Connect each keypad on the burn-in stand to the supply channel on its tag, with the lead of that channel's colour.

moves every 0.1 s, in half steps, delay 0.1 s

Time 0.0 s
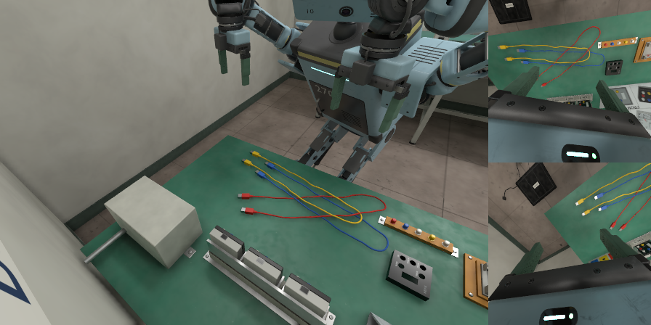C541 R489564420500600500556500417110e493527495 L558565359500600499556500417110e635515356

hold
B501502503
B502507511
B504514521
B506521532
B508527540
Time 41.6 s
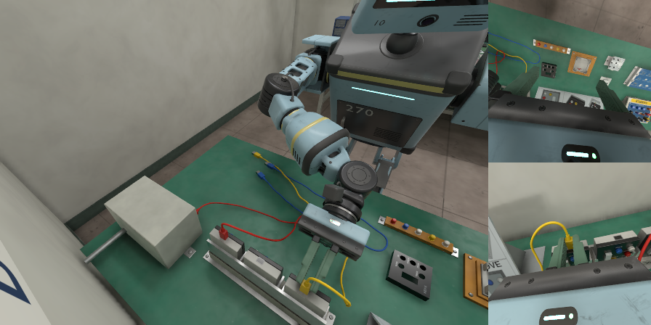C541 R521603287445533423419500558014e520569398 L620564318500600499581500442110e693516342

R498520499
R498510499
R498502499
R500498500
R500496500
hold
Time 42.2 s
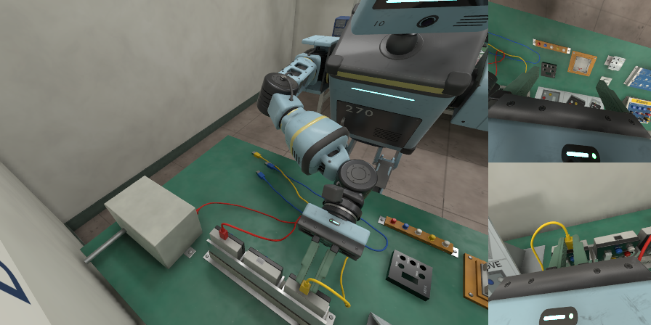C541 R521603287446535424418500558014e519568398 L620565317500600499581500442110e693516342

R500496500
hold
R500496500499500502520
hold
hold
hold
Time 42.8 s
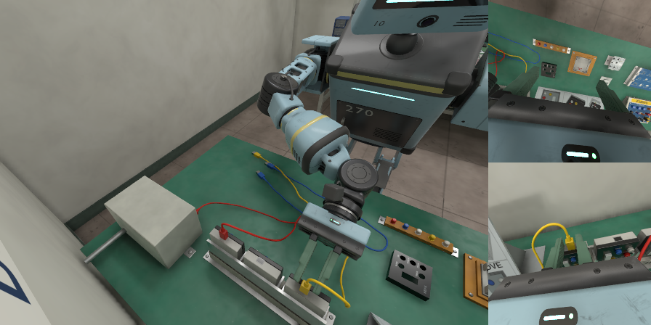C541 R521602287446535424419500558031e519567398 L620564317500600499581500442110e693516342

R500502503
R505494512
R512486529504500501500
R515482561519498506500e470458525
R514482590536496510500e461438535
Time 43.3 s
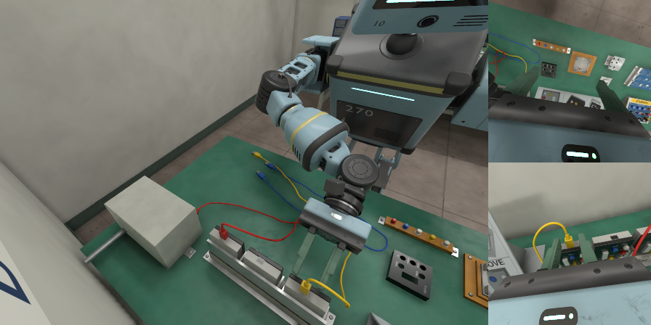C541 R523601292446537425418497558034e516563401 L620565317500600499581500442110e693515342

R507486607545494513500e459436544 Le499496502
R502496613550492512500e462442546
R496502614552488511500
R492504612552486511500
R489508613553486509500
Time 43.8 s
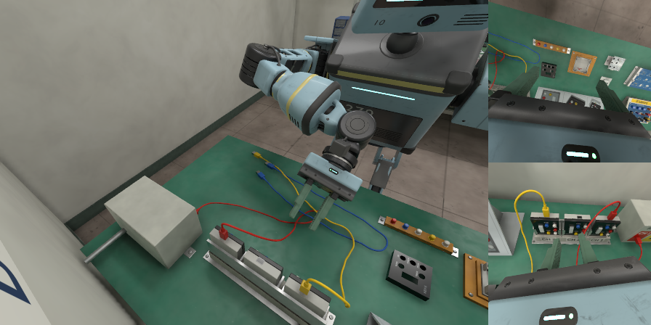C541 R524598321446559440416466542034e505548414 L620565317500600499581500442110e693515342

R489510613553484507500
R486512613551482505500e468468557
R483514613551480502500
R484518612551478500500
R486520610551478500500
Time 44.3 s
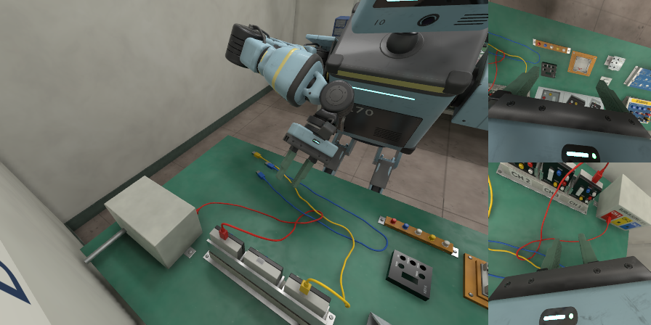C541 R520601348450577461414449511034e497542426 L620564317500600499581500442110e693515342

R483520610551476497500
R481522609549474493500
R480526608549474490500e473504561
R481528606549472490500e476504561
R483532605547470486500
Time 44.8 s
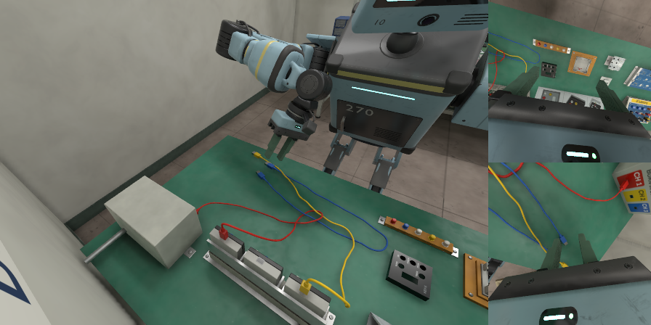C541 R516606378459590488415457468034e489542442 L620564317500600499581500442110e693515342

R481536603546472484500
R479540596543472482500
R481542582538474481500
R484542563530480484500
R489540543521486489500
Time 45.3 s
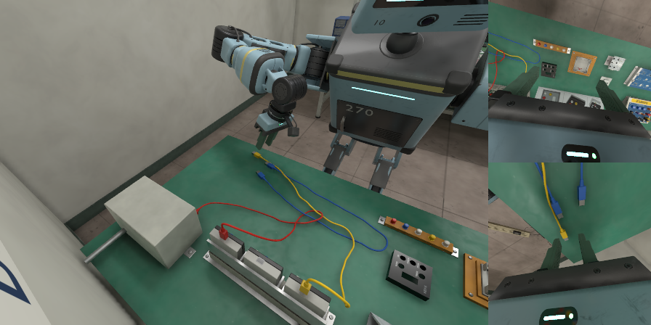C541 R510617406473595519426492433034e482551460 L620564317500600499581500442110e693515342

R494528522511492494500
R496514507
R497506500e501496498
hold
hold
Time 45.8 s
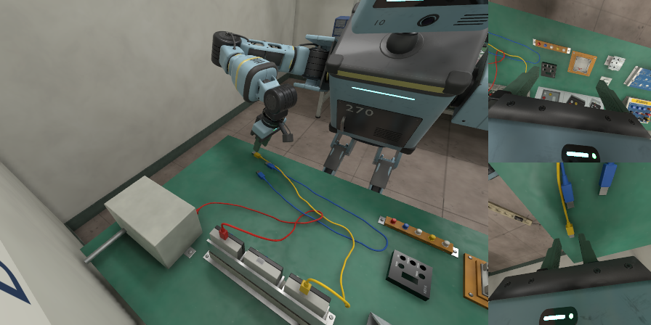C541 R509623410476594524429500429034e482553461 L620564317500600499581500442110e693515342

hold
hold
R500512500
R498524499
R496536499500502500500
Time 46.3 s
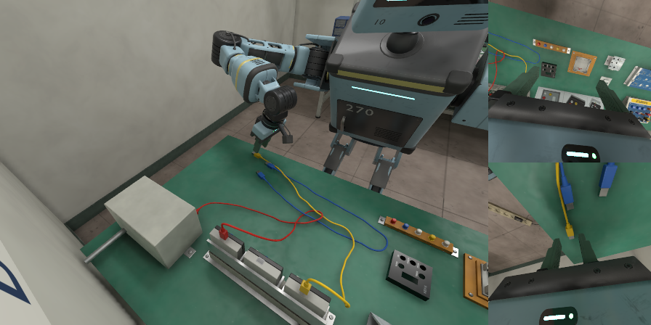C541 R509624410476594524429500429034e482553461 L620565317500600499581500442110e693515342

R493540502
R493534505
R496526505
R497514503
R499508502
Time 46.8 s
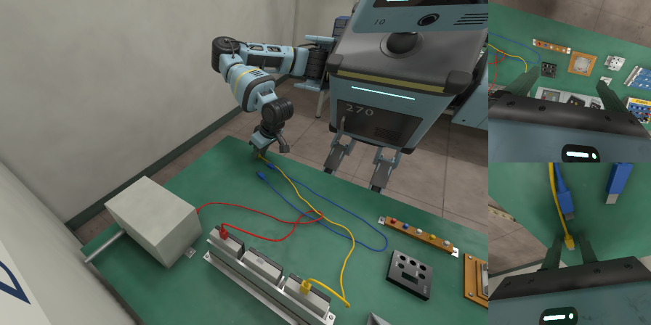C541 R507633411476594524429500430034e481558460 L620565317500600499581500442110e693515342

hold
hold
R500500500500500500466
hold
hold
hold
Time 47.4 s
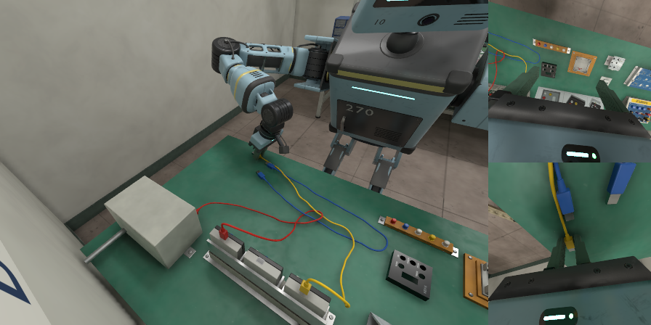C541 R507633411476594524429500430015e481558460 L620565317500600499581500442110e693515342

hold
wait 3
R500488500
R497474497500498500500
R485452487500482497500e502474515
R471436475498464493500e504472522
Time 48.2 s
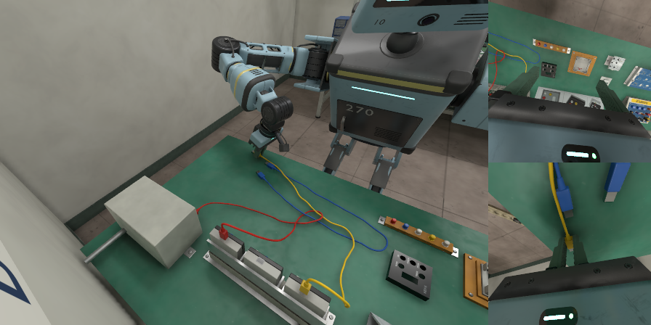C541 R507631411476594524429500429014e481557461 L620565317500600499581500442110e693515342

R458442463498452490500e502482525
R448458457496446489500e501488523
R443472450498442490500
R443482450495440493500
R441492446495438496500
